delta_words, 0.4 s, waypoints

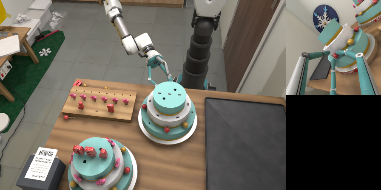R 80 717 597, 36 9 -93, -23 97 0, 26, tips 0 -20 199, 17 9 199, -17 10 199. Base. Camera 1638, -3 79 61, 100 4 0

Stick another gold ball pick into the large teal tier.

R left 51 up 1 away 37 tipaway 10 ccw 1 tipleft 7 close 1t500501500i499500500m500500500 B500500500
